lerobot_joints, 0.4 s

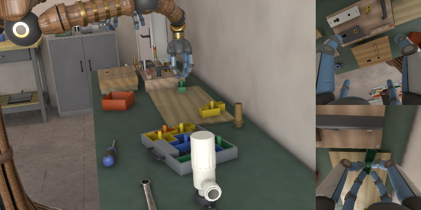R joints 25 100 -112 70 107 -73 109, 834 -167 90, 0 0 -100, 36 -93 0, 26, tips 0 -23 178, 23 0 178, 0 23 179, -22 0 179. L joints 36 105 -83 85 105 -97 141, 747 172 325, 0 0 -100, 0 -100 0, 195, tips 0 110 179, 110 0 179, 0 -110 179, -110 0 179. Torso joints 307. Base. Camera -315 -1627 551, 53 78 -31, 81 -58 -8
{"right_j1.pos": 25.3, "right_j2.pos": 99.6, "right_j3.pos": -111.8, "right_j4.pos": 70.0, "right_j5.pos": 107.0, "right_j6.pos": -73.2, "right_j7.pos": 109.4, "right_grip.pos": 13, "right_thumb_x.pos": 0.0, "right_thumb_y.pos": -23.0, "right_thumb_z.pos": 178.4, "right_index_x.pos": 23.1, "right_index_y.pos": -0.4, "right_index_z.pos": 178.3, "right_middle_x.pos": -0.3, "right_middle_y.pos": 22.9, "right_middle_z.pos": 178.7, "right_ring_x.pos": -22.5, "right_ring_y.pos": 0.0, "right_ring_z.pos": 178.8, "left_j1.pos": 36.3, "left_j2.pos": 105.3, "left_j3.pos": -83.4, "left_j4.pos": 85.5, "left_j5.pos": 104.6, "left_j6.pos": -97.5, "left_j7.pos": 141.0, "left_grip.pos": 100, "left_thumb_x.pos": 0.0, "left_thumb_y.pos": 109.7, "left_thumb_z.pos": 178.8, "left_index_x.pos": 109.8, "left_index_y.pos": 0.0, "left_index_z.pos": 178.8, "left_middle_x.pos": 0.0, "left_middle_y.pos": -109.7, "left_middle_z.pos": 178.9, "left_ring_x.pos": -109.8, "left_ring_y.pos": 0.0, "left_ring_z.pos": 178.8, "t1.pos": 307.2, "forward.pos": 0.0, "left.pos": 0.0, "turn_left.pos": 0.0}

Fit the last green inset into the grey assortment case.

{"right_j1.pos": 25.3, "right_j2.pos": 99.3, "right_j3.pos": -111.9, "right_j4.pos": 70.2, "right_j5.pos": 106.5, "right_j6.pos": -72.7, "right_j7.pos": 109.5, "right_grip.pos": 14, "right_thumb_x.pos": 0.0, "right_thumb_y.pos": -23.8, "right_thumb_z.pos": 178.6, "right_index_x.pos": 23.2, "right_index_y.pos": -0.5, "right_index_z.pos": 178.3, "right_middle_x.pos": -0.3, "right_middle_y.pos": 23.6, "right_middle_z.pos": 179.0, "right_ring_x.pos": -22.1, "right_ring_y.pos": -0.5, "right_ring_z.pos": 178.5, "left_j1.pos": 36.3, "left_j2.pos": 105.3, "left_j3.pos": -83.4, "left_j4.pos": 85.5, "left_j5.pos": 104.6, "left_j6.pos": -97.5, "left_j7.pos": 141.0, "left_grip.pos": 100, "left_thumb_x.pos": 0.0, "left_thumb_y.pos": 109.7, "left_thumb_z.pos": 178.8, "left_index_x.pos": 109.8, "left_index_y.pos": 0.0, "left_index_z.pos": 178.8, "left_middle_x.pos": 0.0, "left_middle_y.pos": -109.7, "left_middle_z.pos": 178.9, "left_ring_x.pos": -109.8, "left_ring_y.pos": 0.0, "left_ring_z.pos": 178.8, "t1.pos": 307.3, "forward.pos": 0.0, "left.pos": 0.0, "turn_left.pos": 0.0}
